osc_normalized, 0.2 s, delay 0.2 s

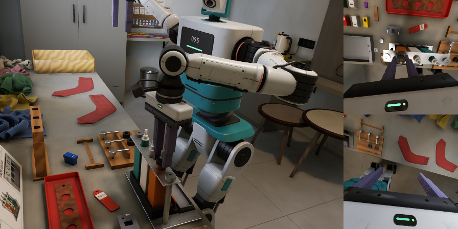R 330 -283 1194, 0 0 -100, 0 -100 0, 128. L 486 360 957, 0 0 -100, 10 -100 0, 30. Base. Camera 844 889 1362, -53 -75 -40, -84 53 10

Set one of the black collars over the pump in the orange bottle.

[0.000, 0.000, 0.000, 0.000, 0.000, 0.000, -1.00, -0.002, -0.001, -0.001, -0.011, -0.001, -0.048, 1.00, 0.000, 0.000, 0.000]
